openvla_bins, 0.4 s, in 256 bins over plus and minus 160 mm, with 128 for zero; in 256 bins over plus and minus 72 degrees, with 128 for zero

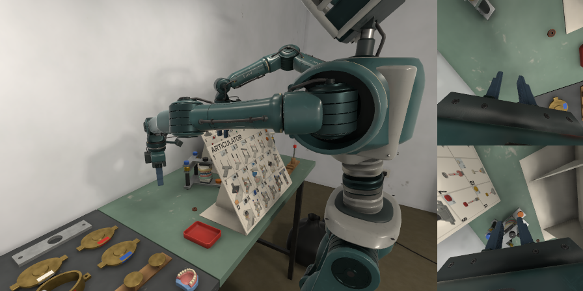R 18 -51 1066, 2 94 33, 70 22 -68, 29. L -220 129 909, 1 95 31, 31 30 -91, 32. Base. Camera 510, -1 -95 -32

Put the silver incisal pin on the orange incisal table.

193 98 174 127 123 126 67 128 128 128 128 128 128 73 128 128 128
